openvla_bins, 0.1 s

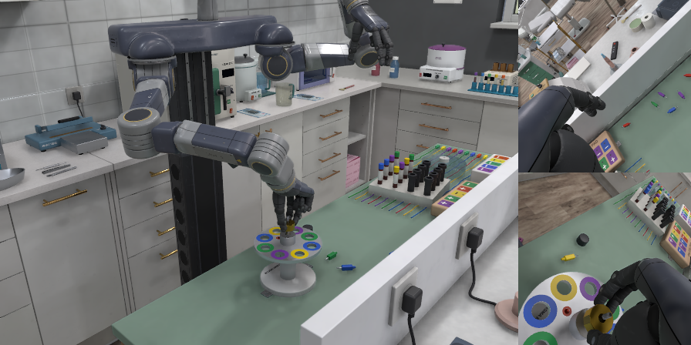R 67 116 1083, 2 93 37, 51 -33 79, 24, tips 15 27 124, 23 66 125, 6 65 125, -10 43 56, -22 42 51. L 292 -309 1259, 2 93 38, -59 -29 75, 96, tips 15 12 123, 23 -106 124, 6 -106 125, -10 -40 67, -21 -39 60. Base. Camera 677, -2 -93 -38

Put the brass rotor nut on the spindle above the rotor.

128 131 129 128 128 128 24 128 128 128 128 128 128 128 128 128 128 128 128 128 128 128 128 128 128 128 128 128 255 128 128 128 128 128 128 128 128 128 128 128 128 128 128 128 128 128 128
